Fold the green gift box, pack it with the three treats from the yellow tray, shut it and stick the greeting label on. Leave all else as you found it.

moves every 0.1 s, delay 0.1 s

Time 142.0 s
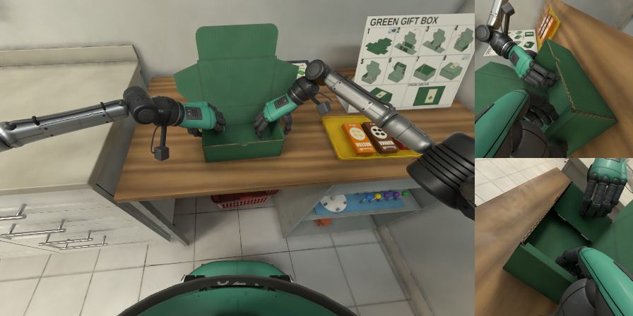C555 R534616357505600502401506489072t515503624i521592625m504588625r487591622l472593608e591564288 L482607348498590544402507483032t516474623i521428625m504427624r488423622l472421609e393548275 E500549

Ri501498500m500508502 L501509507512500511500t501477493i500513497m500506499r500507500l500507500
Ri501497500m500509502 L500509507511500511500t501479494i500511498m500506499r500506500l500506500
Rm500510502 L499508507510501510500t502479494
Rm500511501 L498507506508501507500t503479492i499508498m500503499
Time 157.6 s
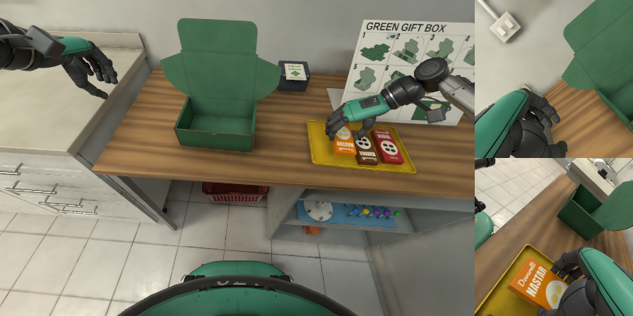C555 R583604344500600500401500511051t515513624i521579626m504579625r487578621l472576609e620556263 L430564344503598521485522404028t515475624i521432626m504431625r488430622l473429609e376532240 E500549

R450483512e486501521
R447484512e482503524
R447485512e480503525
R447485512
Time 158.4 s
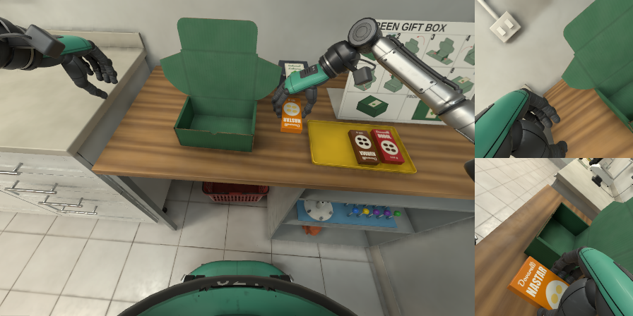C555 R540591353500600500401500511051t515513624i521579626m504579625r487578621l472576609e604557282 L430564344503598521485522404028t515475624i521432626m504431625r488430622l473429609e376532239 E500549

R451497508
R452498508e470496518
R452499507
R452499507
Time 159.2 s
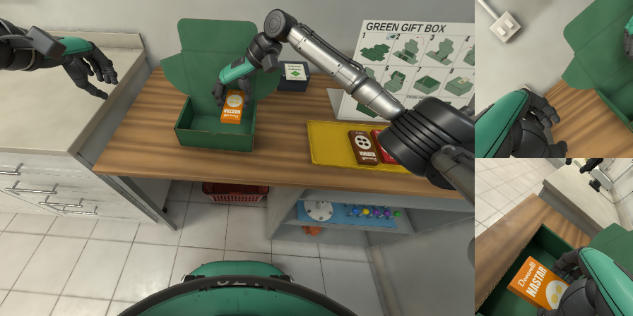C555 R499589360500600499401500511051t515513624i521579626m504579625r487578621l472576609e574555298 L430564344503598521485522404028t515475624i521432626m504431625r488430622l473429609e376532240 E500549

R455499506
R472499504
hold
R501499501
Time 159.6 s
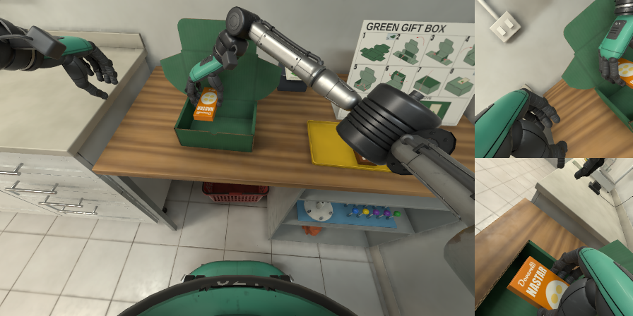C555 R481589363500600499401500511051t515513624i521579626m504579625r487578621l472576609e558552300 L430564344503598521485522404028t515475624i521432626m504431625r488430622l473429609e376532240 E500549

hold
R501503499
R499520498e503507498
R499538497
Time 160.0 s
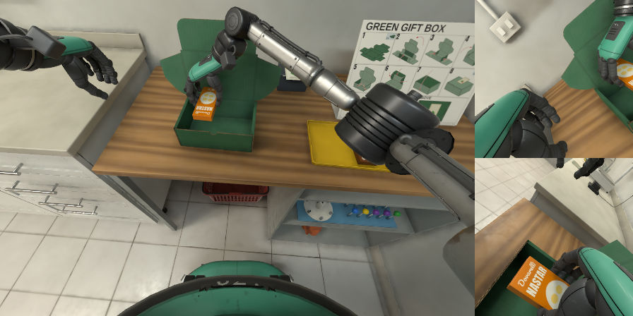C555 R481590363500600500401500511051t515513624i521579626m504579625r487578621l472576609e558552300 L430564344503598521485522404028t515475624i521432626m504431625r488430622l473429609e376532240 E500549

R500546498
R501543500
R501533501
R500522501
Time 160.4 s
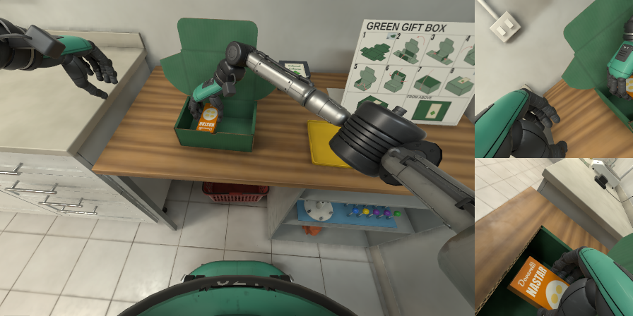C555 R481607363500600500401500511051t515513624i521579626m504579625r487578621l472576609e557558298 L430564344503598521485522404028t515475624i521432626m504431625r488430622l473429609e376532239 E500549

R499514501
R500511501
R501506500
hold
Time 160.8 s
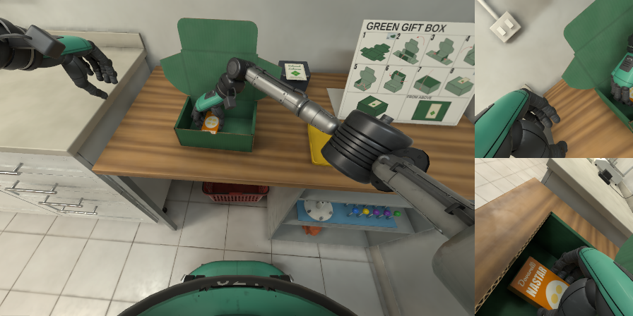C555 R481615363500600500401500511051t515513624i521579626m504579625r487578621l472576609e555561297 L430564344503598521485522404028t515475624i521432626m504431625r488430622l473429609e376532239 E500549

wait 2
Rt500505500i500497500m500499500r500499500
Rt500499500i500499500m500499500r500499500
Ri500501500m500501500r500501500l500501500
Rt500499500i500502500m500502500r500502500l500502500
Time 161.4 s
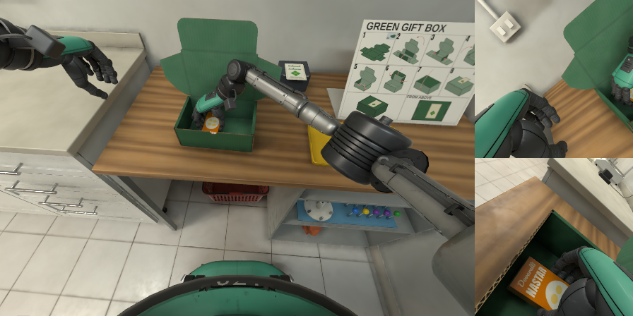C555 R481615363500600500401500511053t515511624i521579626m504579625r487578622l472576609e555561297 L430564344503598521485522404028t515475624i521432626m504431625r488430622l473429609e376532239 E500549

Rt500499500i500503500m500503500r500503500l500503500
Rt500498500i500503500m500503500r500503500l500504500
Rt500497500i500503500m500503500r500503500
R500500500t500499500r500504500l500506500
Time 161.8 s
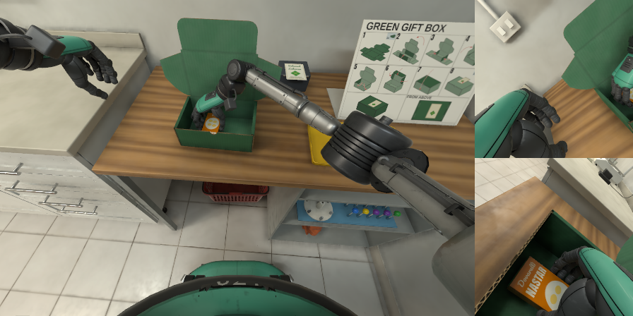C555 R481615363500600500401500511058t515510624i521583626m504582625r487581622l472580609e555561297 L430564344503598521485522404028t515475624i521432626m504431625r488430622l473429609e376532240 E500549

R500488500l501504500
R499465499m500501500l501503500
R502449498l500503500e514481507
R505448497
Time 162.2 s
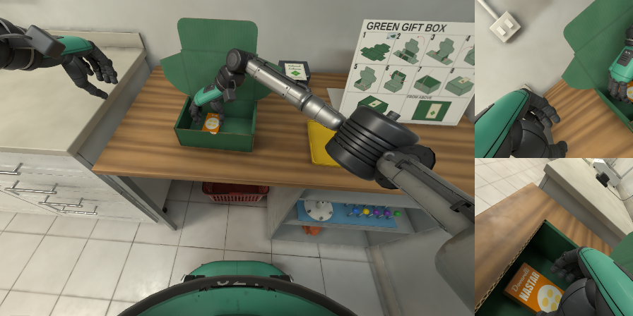C555 R481606363500600500401500511060t515509624i521584626m504584625r487585622l473585609e556559298 L430564344503598521485522404028t515475624i521432626m504431625r488430622l473429609e376532239 E500549

R515459496t500499500i500501500m500501500r500501500l500502500
R529474495
R544487495
R552495494
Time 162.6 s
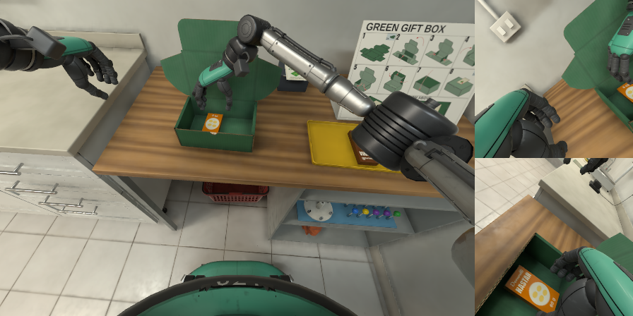C555 R490591361500600501401500511061t515508624i521585626m504585625r487585622l472587609e566554299 L430564344504598521485522404028t515475624i521432626m504431625r488430622l473429609e376532240 E500549

R556499494
R556500494e542502486
R556501493
R556501493
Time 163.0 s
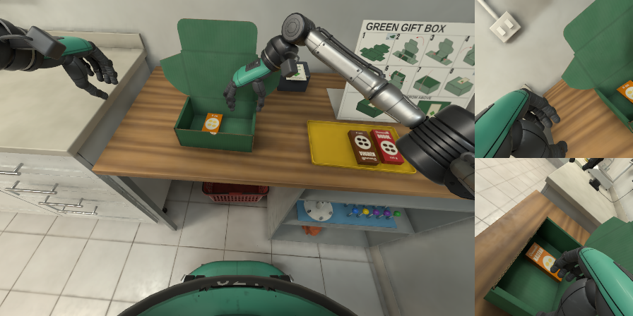C555 R513590359500600501401500511061t515508624i521585626m504585625r487586622l472587609e584557294 L430564344504598521485522404028t515475624i521432626m504431625r488430622l473429609e376532240 E500549

R556502493
R555503492
R554505491499499500500
R553506490
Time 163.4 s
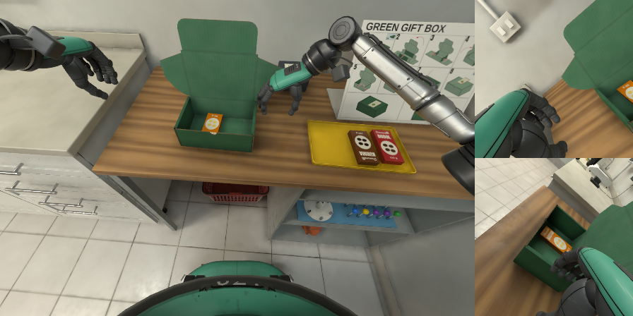C555 R537591355500600501401500511061t515508624i521585626m504585625r487586622l472587609e599557285 L430564344504598521485522404028t515475624i521432626m504431625r488430622l473429609e376532239 E500549

R553507490e527496478
R553508490e525494478
R553508489
R552508489
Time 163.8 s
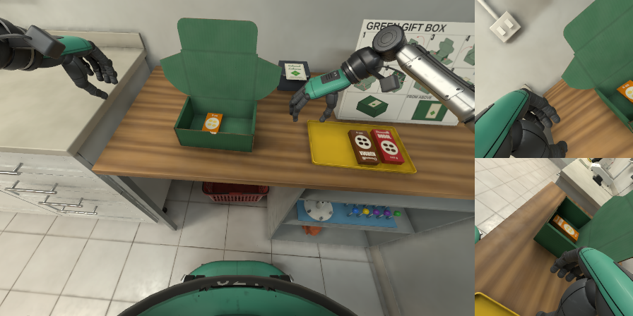C555 R559594351500600501401500511061t515508624i521585626m504585625r487586622l472587609e611556276 L430564344504598521485522404028t515475624i521432626m504431625r488430622l473429609e376532239 E500549

R552508489
R553508489
R553508489
R552508489
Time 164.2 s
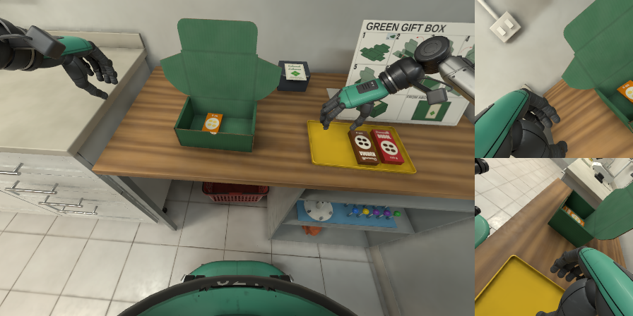C555 R582598346500600500401500510061t515508624i521585626m504585625r487586622l472587609e618555267 L430564344503598521485522404028t515475624i521432626m504431625r488430622l473429609e376532239 E500549

R552508490
R553508490e507493492
R541507491e505494495
R520503495
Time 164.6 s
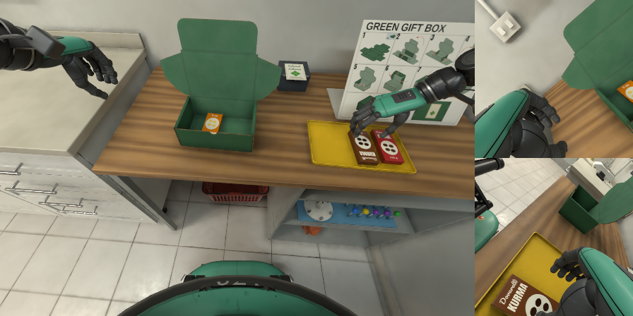C555 R604601342500600500401500511061t515508624i521585626m504585625r487586622l472587609e622552261 L430564344503598521485522404028t515475624i521432626m504431625r488430622l473429609e376532239 E500549

hold
hold
hold
hold
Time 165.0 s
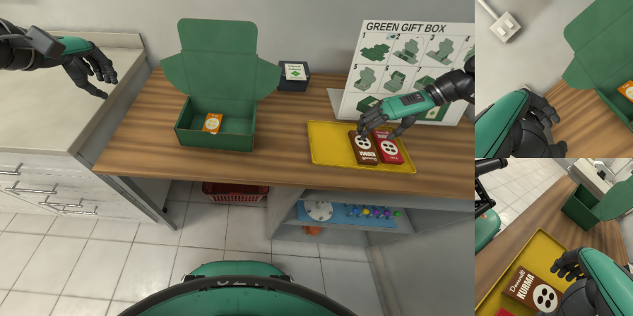C555 R606602341500600500401500510061t515508624i521585626m504585625r487586622l472587609e623552260 L430564344503598521485522404028t515475624i521432626m504431625r488430622l473429609e376532240 E500549

R499517501500499500500
R497533501500498500500
R497535500
R499524500
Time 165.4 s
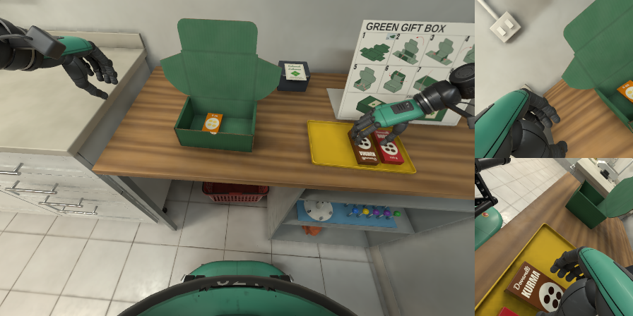C555 R606610341500600500400500509061t515508624i521585626m504585625r487586622l472587609e621554261 L430564344503598521485522404028t515475624i521432626m504431625r488430622l473429609e376532240 E500549

R501513500
R500504500
hold
Rt500503500i500498500m500497500r500497500l500497500
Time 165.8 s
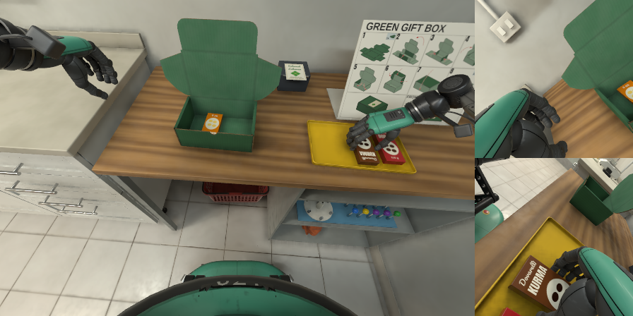C555 R606615341500600500400500509061t515508624i521585626m504585625r487586622l472587609e620557262 L430564344503598521485522404028t515475624i521432626m504431625r488430622l473429609e376532240 E500549

Rt500505500i500496500m500495500r500495500l500495500
Rm500495500r500495500l500495500
Rt500505500i500496500m500495500r500495500l500495500
Rt500499500i500495500m500499500r500495500l500495500
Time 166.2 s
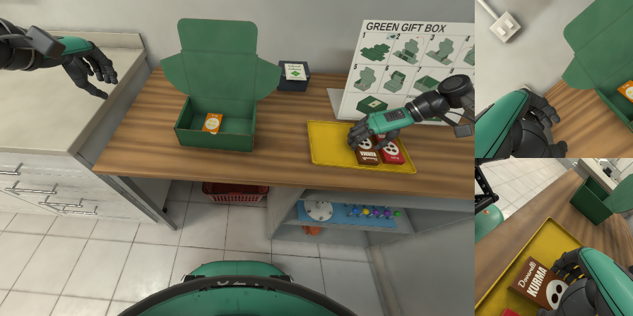C555 R606615341500600500400500509054t515512624i521582626m504581625r487581622l473582609e620557262 L430564344503598521485522404028t515475624i521432626m504431625r488430622l473429609e376532240 E500549

Rm500501500r500495500l500495500
Rt500503500i500500499m500499500r501500500l500498500
Rt500510499i500499499m500498499r501500500
Rt500514499i500498500m500496500
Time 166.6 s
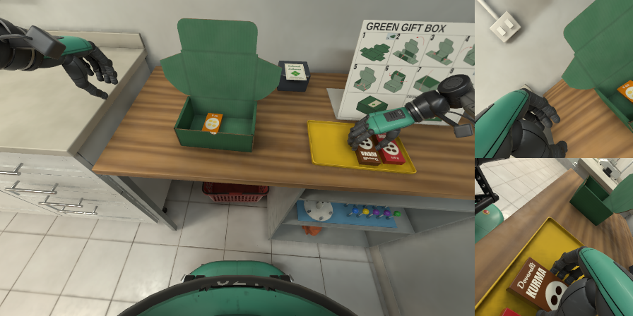C555 R606615341500600500400500509054t516511625i521579625m504580625r488579622l472577609e620557262 L430564344503598521485522404028t515475624i521432626m504431625r488430622l473429609e376532240 E500549

Rt500511499i500496500r500499500
Rt500511499i499494500m500496500l500498500
Rt499510499m500495499
Rl500499500
R500497500i500494499
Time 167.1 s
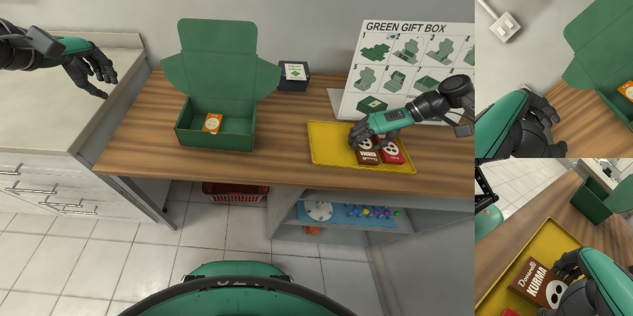C555 R606615341500600500400500509051t516513624i521580626m504579626r488579622l472576609e620557262 L430564344503598521485522404028t515475624i521432626m504431625r488430622l473429609e376532240 E500549

R499481500
R495465501
R482463504
R468472506
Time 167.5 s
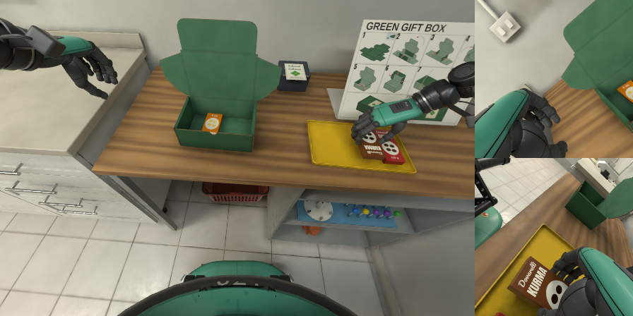C555 R604606342500600500400500509051t515513624i521579625m504579625r488579622l472576609e621554261 L430564344503598521485522404028t515475624i521432626m504431625r488430622l473429609e376532239 E500549

R456481508e497498508
R449486510500501500500e494500511
R446489510e491503514
R445489510e488505516
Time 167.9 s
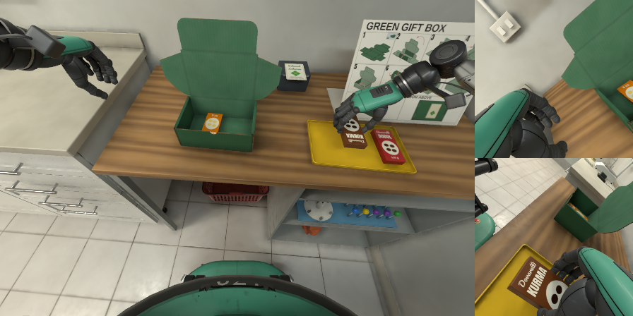C555 R585599345501600500400501509051t515513624i521579625m504579625r488579622l472576609e620553264 L430564344503598521485522404028t515475624i521432626m504431625r488430622l473429609e376532239 E500549

R445488509e486505519
R446488510500501501500e484504520
R446488510
R446489510
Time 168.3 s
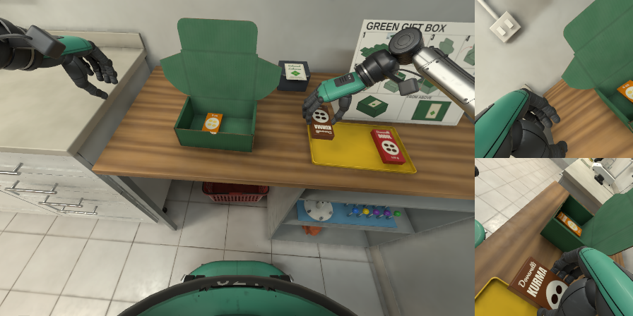C555 R562594350500600500401500510051t515513624i521579625m504579625r488579622l472576609e614555272 L430564344503598521485522404028t515475624i521432626m504431625r488430622l473429609e376532240 E500549

R446490509
R448490509
R450492509
R452495509501501500500
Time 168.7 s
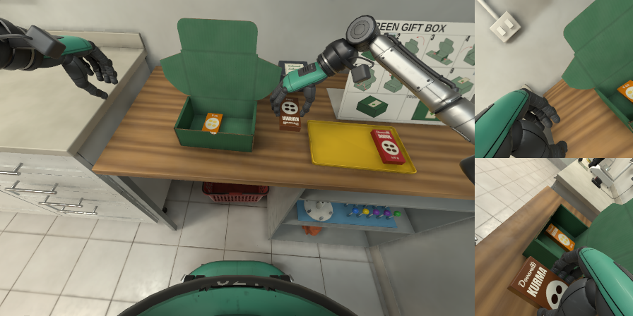C555 R539590354500600500401500511051t515513624i521579625m504579625r488579622l472576609e604557282 L430564344503598521485522404028t515475624i521432626m504431625r488430622l473429609e376532239 E500549

R454497508e474497519
R455498508
R456498508
R456499507500500500500
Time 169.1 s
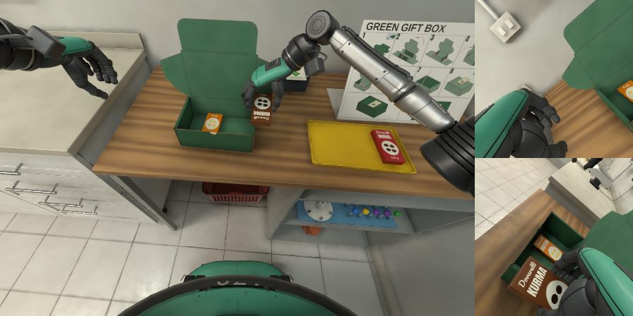C555 R519589358500600500401500511051t515513624i521579625m504579625r488579622l472576609e592556290 L430564344503598521485522404028t515475624i521432626m504431625r488430622l473429609e376532240 E500549

R457499507
R460499507
R475499505
R491499502
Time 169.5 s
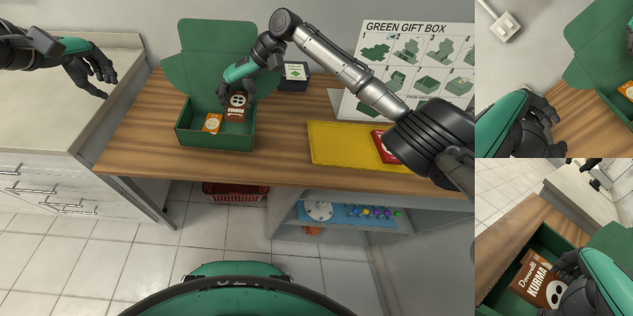C555 R502589360500600499401500511051t515513624i521579625m504579625r488579622l472576609e578555296 L430564344503598521485522404028t515475624i521432626m504431625r488430622l473429609e376532239 E500549

R500499500
hold
hold
hold
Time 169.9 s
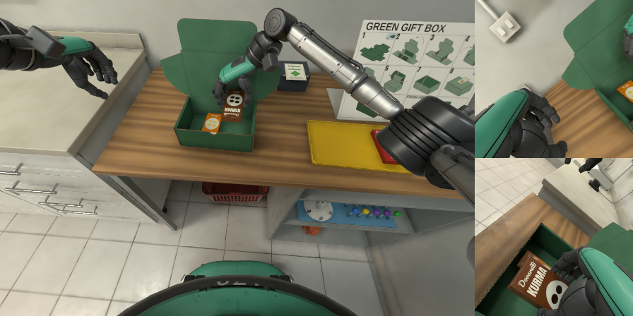C555 R501589361500600500401500511051t515513624i521579625m504579625r488579622l472576609e576555297 L430564344503598521485522404028t515475624i521432626m504431625r488430622l473429609e376532240 E500549

R501519497
R502539496
R502548497t501511499i500495500r499498499e502518493
R501543500e499514494
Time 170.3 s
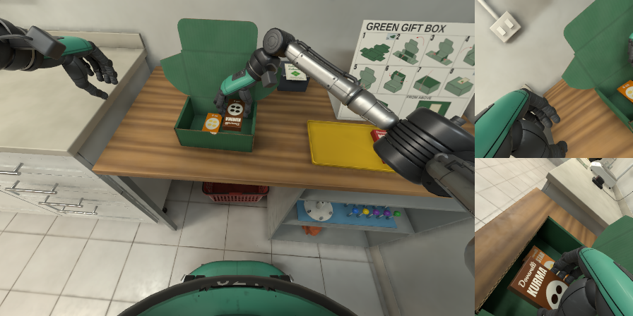C555 R502600360500600499401500511051t515513624i521579625m504579625r488579622l472576609e577559296 L430564344503598521485522404028t515475624i521432626m504431625r488430622l473429609e376532240 E500549

R501533501
R500522501
R500515500
R500511500
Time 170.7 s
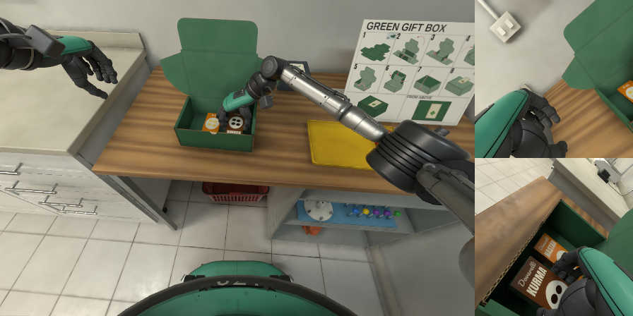C555 R502613360500600499401500511051t516513624i521580626m504579625r487579621l472576609e575563294 L430564344503598521485522404028t515475624i521432626m504431625r488430622l473429609e376532239 E500549

hold
R500501500t499511499r500499500
hold
hold
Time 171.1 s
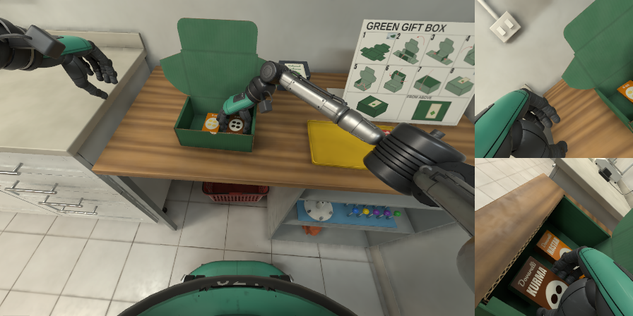C555 R502615360500600500401500511051t516513624i521580626m504579625r487579621l472576609e575565293 L430564344503598521485522404028t515475624i521432626m504431625r488430622l473429609e376532239 E500549

Rt499505500i500497500m500498500r500499500
Rt501500500i500501500m500499500r500499500
Rt500499500m500501500r500501500l500501500
Rt500499500i500502500m500502500r500502500l500502500
Rt500498500i500502500m500503500r500503500l500503500
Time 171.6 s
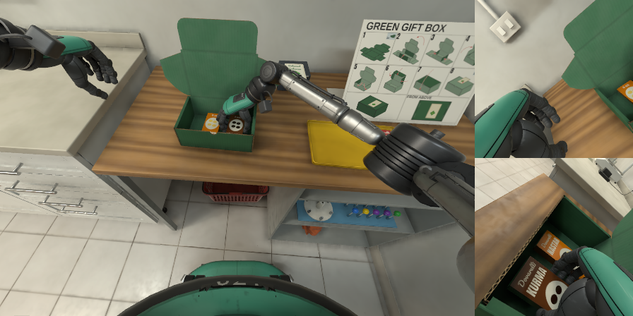C555 R502615360500600500401500511054t516511625i521581626m504580626r487579621l472576609e575565293 L430564344503598521485522404028t515475624i521432626m504431625r488430622l473429609e376532239 E500549

R500500500t500498500i500503500m500503500r500503500l500504500
Rt500498500r500503500
Rt500499500m500502500r500503500l500506500
R500487499t499500500l500506500
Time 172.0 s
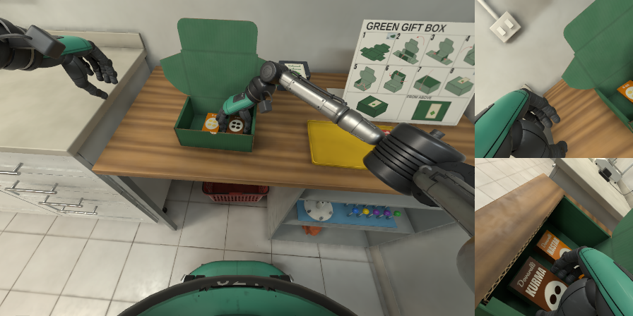C555 R502615361500600500401500511059t516509625i521583626m504583626r487582621l472580609e575565294 L430564344503598521485522404028t515475624i521432626m504431625r488430622l473429609e376532240 E500549

R500465498r501501500
R502450498
R505448498
R515458497i500501500r500501500l500501500e516483502
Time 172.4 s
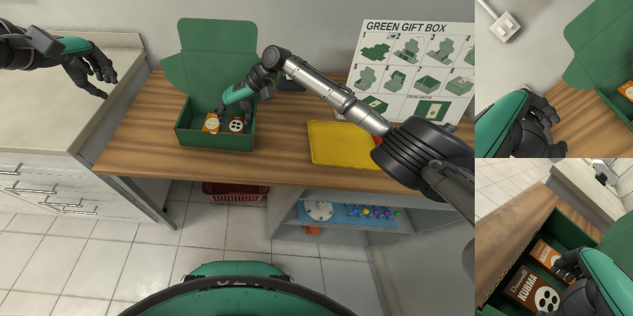C555 R502603360500600500401500511060t515509625i521584626m504584626r487584621l472586609e577561295 L430564344503598521485522404028t515475624i521432626m504431625r488430622l473429609e376532239 E500549

R529473496e525489496
R543487495e531496489
R552495494e534500484
R556500493499499500500e534501482
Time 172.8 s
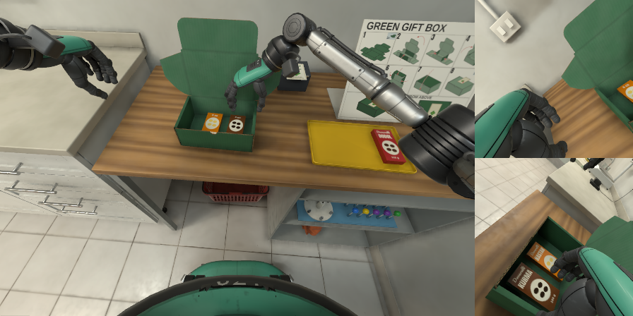C555 R513590358500600500401500511060t515509625i521585626m504584626r487585621l472587609e587556293 L430564344504598521485522404028t515475624i521432626m504431625r488430622l473429609e376532239 E500549

R555502493e532501481
R554503493500499500500e530500480
R554504493e528498479
R554505492
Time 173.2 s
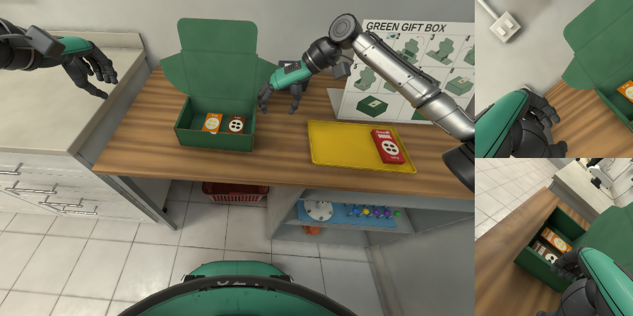C555 R537590355500600500401500510060t515509625i521585626m504584626r487585621l472587609e601557285 L430564344503598521485522404028t515475624i521432626m504431625r488430622l473429609e376532239 E500549

R553506492
R552507492499499500500
R552507492
R553506492
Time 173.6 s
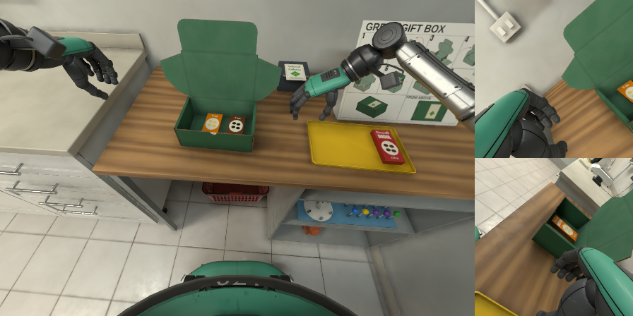C555 R559593352500600500400500510060t515509625i521585626m504584626r487585621l472587609e611556276 L430564344503598521485522404028t515475624i521432626m504431625r488430622l473429609e376532240 E500549

R553506491
R553506492
R552507492e511493489
R552507492e510492490
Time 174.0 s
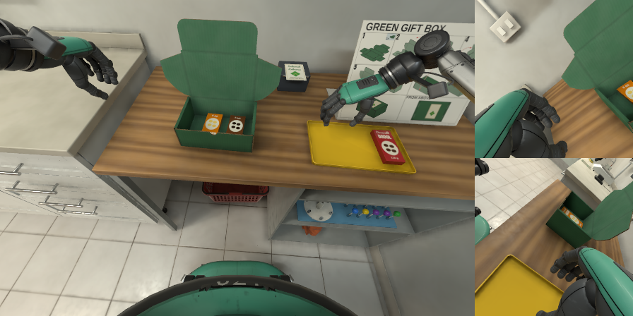C555 R582596349500600500400500509060t515509625i521585626m504584626r487585621l472587609e617555268 L430564344503598521485522404028t515475624i521432626m504431625r488430622l473429609e376532240 E500549

R553506492
R553506492
R552506492500499500500
R552506492
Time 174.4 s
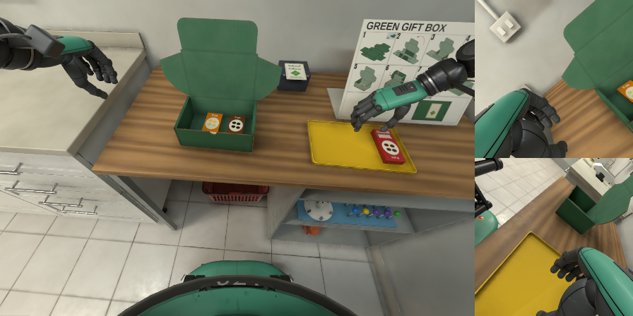C555 R604598345500600500400500509060t515509625i521585626m504584626r487585621l472587609e620552265 L430564344503598521485522404028t515475624i521432626m504431625r488430622l473429609e376532239 E500549

R552506492
R540505494
R520502497
hold
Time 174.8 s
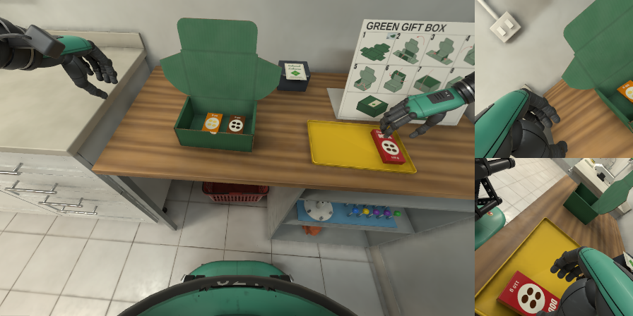C555 R625601342499600500400499508060t515509625i521585626m504584626r487585621l472587609e619551268 L430564344503598521485522404028t515475624i521432626m504431625r488430622l473429609e376532239 E500549

hold
R499499500500500499500
hold
R500500500
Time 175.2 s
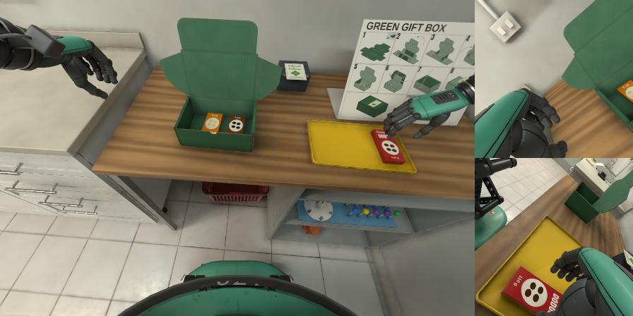C555 R626601342500600500400500508060t515509625i521585626m504584626r487585621l472587609e619550268 L430564344503598521485522404028t515475624i521432626m504431625r488430622l473429609e376532239 E500549

R499509501t500499500i500501500m500502500r500501500l501501500
R499526502
R499534501
R499529501500501500500
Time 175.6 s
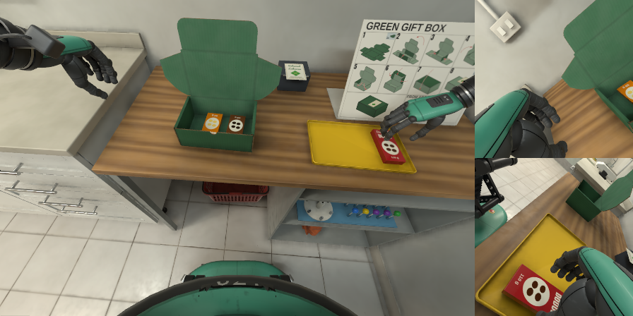C555 R626606342500600500400500508061t515509625i521585626m504585626r487586621l473588609e618552269 L430564344503598521485522404028t515475624i521432626m504431625r488430622l473429609e376532240 E500549

R500518500
R500507500
R500501499
hold
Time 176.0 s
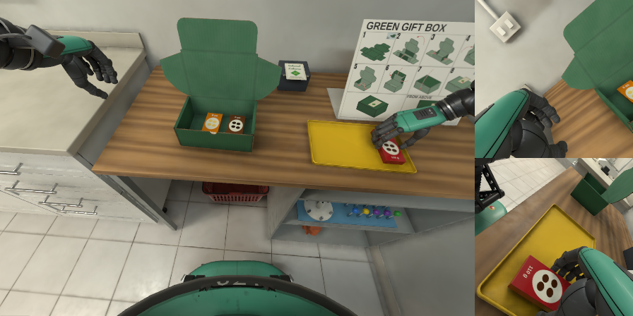C555 R626615342500600500400500509062t515508625i521585626m504586626r487586621l473588609e615555271 L430564344503598521485522404028t515475624i521432626m504431625r488430622l473429609e376532239 E500549

Rt500504500i500496500m500495500r500495500l500496500
hold
Rt500504500i500496500m500495500r500495500l500496500
Rt500504500i500495500m500495500r500495500l500496500
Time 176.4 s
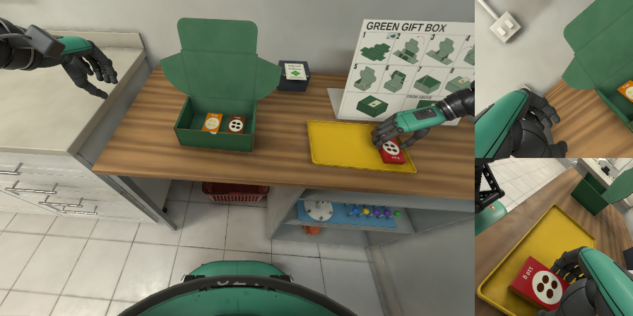C555 R626615342500600500400500509056t515511625i521583626m504583626r487582621l473584609e616555270 L430564344503598521485522404028t515475624i521432626m504431625r488430622l473429609e376532239 E500549

Rt500504500i500495500m500495500r500495500
Rt500499500i500499500m501500500r500495500l500496500
Rt500504500i500499500m501500500r500500501l500496500
Rt500510499i500497499m500499499
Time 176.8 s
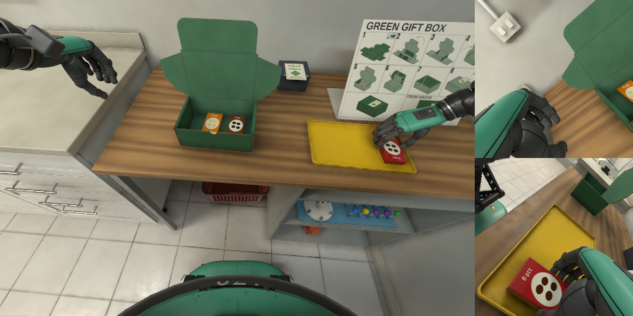C555 R626615342500600500400500509053t515511625i521580626m504579626r487578621l473580609e616555270 L430564344503598521485522404028t515475624i521432626m504431625r488430622l473429609e376532239 E500549

Rt500511499i500496499m500497499r500498500
Rt500511499i500494499m500496499l500499500
Ri500493500m500495499l500498500
hold
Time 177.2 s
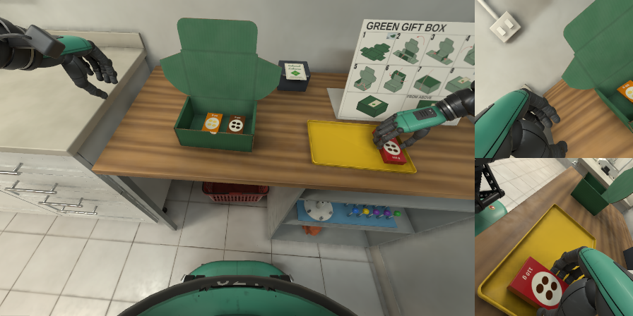C555 R626615342500600500400500509051t516513625i521579625m504579625r487578622l473576609e616555270 L430564344503598521485522404028t515475624i521432626m504431625r488430622l473429609e376532239 E500549

hold
R499481501r500497499
R495464501e511486492
R482463503
R468474503
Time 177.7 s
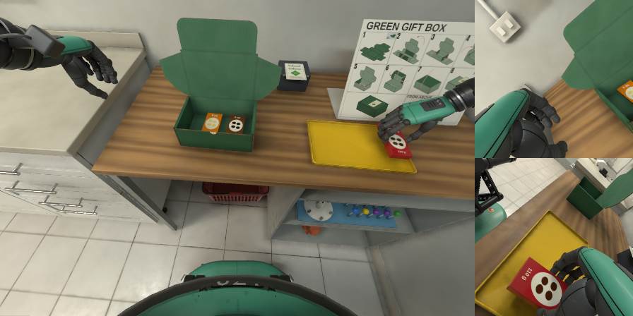C555 R624606342500600500400500509051t516512625i521579626m504579625r487578621l473575609e618552269 L430564344503598521485522404028t515475624i521432626m504431625r488430622l473429609e376532239 E500549

R455483505
R448488507
R445491508
R445491507
